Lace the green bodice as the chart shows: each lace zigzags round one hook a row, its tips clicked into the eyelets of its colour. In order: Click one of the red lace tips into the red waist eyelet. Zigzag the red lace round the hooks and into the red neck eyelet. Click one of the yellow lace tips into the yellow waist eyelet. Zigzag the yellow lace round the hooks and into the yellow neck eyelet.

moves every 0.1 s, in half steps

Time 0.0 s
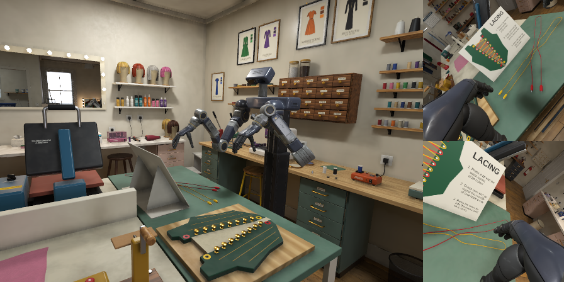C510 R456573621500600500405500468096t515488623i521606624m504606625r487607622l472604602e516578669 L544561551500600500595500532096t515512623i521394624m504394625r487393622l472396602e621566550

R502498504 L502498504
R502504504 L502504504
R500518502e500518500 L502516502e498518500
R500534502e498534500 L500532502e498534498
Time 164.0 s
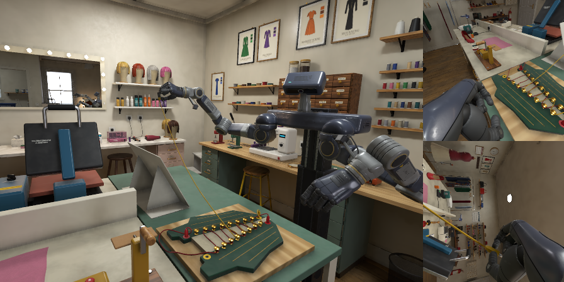C510 R427497566408538488489448415000t518538606i519558607m506545563r490543556l478542551e519539633 L573571410479587545590500543010t517471607i517435608m507457574r490459566l479461559e668562432

R477466536
R481474530
R489484517
hold
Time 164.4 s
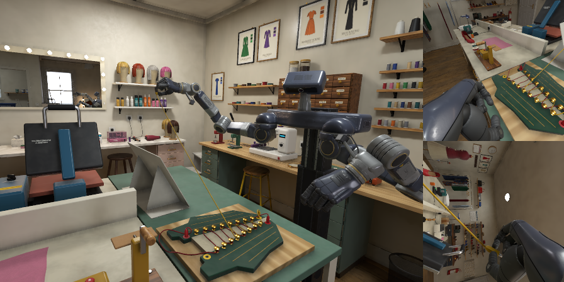C510 R422490573408537488490447416000t518538606i519558607m506545563r490543556l478542551e518536630 L573571410479587545590500543010t517471607i517435608m507457574r490459566l479461559e668562432

R504498502
hold
hold
hold
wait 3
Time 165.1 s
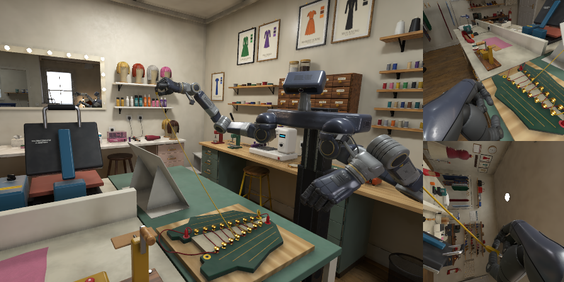C510 R422490573408537488490447416000t518538606i519558607m506545563r490543556l478542551e518536631 L573571410479587545590500543010t517471607i517435608m507457574r490459566l479461559e668562432

hold
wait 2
R506514479502498498500
R512530455506494497500
R518544434508492497500e495516494
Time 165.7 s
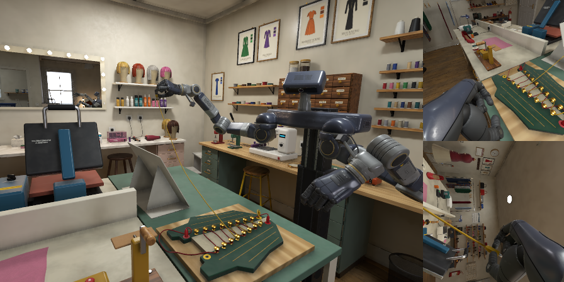C510 R423494566408538487492450414000t518538606i519558607m506545563r490543556l478542551e517538630 L573571410479587545590500543010t517471607i517435608m507457574r490459566l479461559e668562432

R523554422508492497500e495518494
R529558419506490497500e491518491
R533558421506490497500e493516493
R537560422508490497500e493516493
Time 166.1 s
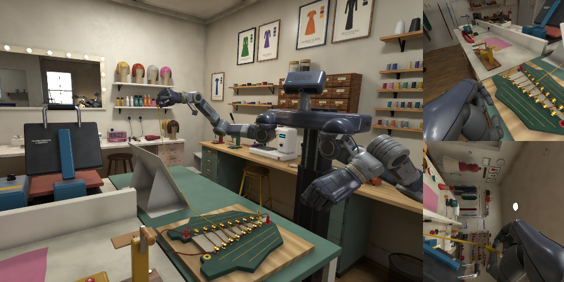C510 R429506550410540483496454411000t518538606i519558607m506545563r490543556l478542551e516541629 L573571410479587545590500543010t517471607i517435608m507457574r490459566l479461559e668562432

R541560426510488495500e491516489
R548560429510486495500e491512491
R552562433512484495500
R556558435514484495500
